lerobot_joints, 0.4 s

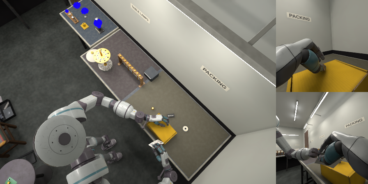R joints 36 68 -60 97 1 62 90, 466 -238 200, -23 90 -37, 53 44 72, 14, tips 22 41 153, 30 74 154, 6 75 154. L joints 32 27 -55 102 -27 -25 91, 664 -109 117, 45 -63 -63, -79 4 -61, 20, tips 20 -36 154, 30 -76 155, 6 -77 154. Torso joints 561. Base. Camera 342 -249 1711, 15 32 -94, 88 -47 -2
{"right_j1.pos": 35.6, "right_j2.pos": 68.5, "right_j3.pos": -60.2, "right_j4.pos": 97.0, "right_j5.pos": 0.7, "right_j6.pos": 62.1, "right_j7.pos": 89.9, "right_grip.pos": 11, "right_thumb_x.pos": 21.6, "right_thumb_y.pos": 40.8, "right_thumb_z.pos": 152.7, "right_index_x.pos": 29.6, "right_index_y.pos": 74.2, "right_index_z.pos": 154.2, "right_middle_x.pos": 5.7, "right_middle_y.pos": 75.5, "right_middle_z.pos": 154.0, "left_j1.pos": 32.5, "left_j2.pos": 26.6, "left_j3.pos": -55.2, "left_j4.pos": 101.7, "left_j5.pos": -27.0, "left_j6.pos": -24.8, "left_j7.pos": 91.4, "left_grip.pos": 17, "left_thumb_x.pos": 19.9, "left_thumb_y.pos": -35.8, "left_thumb_z.pos": 154.2, "left_index_x.pos": 29.7, "left_index_y.pos": -76.1, "left_index_z.pos": 154.5, "left_middle_x.pos": 6.0, "left_middle_y.pos": -76.6, "left_middle_z.pos": 154.4, "t1.pos": 561.1, "forward.pos": 0.0, "left.pos": 0.0, "turn_left.pos": 0.0}

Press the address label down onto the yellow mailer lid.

{"right_j1.pos": 35.8, "right_j2.pos": 68.2, "right_j3.pos": -60.3, "right_j4.pos": 96.6, "right_j5.pos": 0.6, "right_j6.pos": 62.6, "right_j7.pos": 90.3, "right_grip.pos": 21, "right_thumb_x.pos": 20.6, "right_thumb_y.pos": 32.9, "right_thumb_z.pos": 154.1, "right_index_x.pos": 29.6, "right_index_y.pos": 78.2, "right_index_z.pos": 154.8, "right_middle_x.pos": 5.7, "right_middle_y.pos": 78.2, "right_middle_z.pos": 154.5, "left_j1.pos": 32.4, "left_j2.pos": 26.5, "left_j3.pos": -55.1, "left_j4.pos": 101.2, "left_j5.pos": -27.4, "left_j6.pos": -24.6, "left_j7.pos": 91.3, "left_grip.pos": 21, "left_thumb_x.pos": 9.4, "left_thumb_y.pos": -30.8, "left_thumb_z.pos": 153.2, "left_index_x.pos": 29.7, "left_index_y.pos": -76.3, "left_index_z.pos": 154.6, "left_middle_x.pos": 6.0, "left_middle_y.pos": -76.7, "left_middle_z.pos": 154.3, "t1.pos": 560.6, "forward.pos": 0.0, "left.pos": 0.1, "turn_left.pos": 0.0}
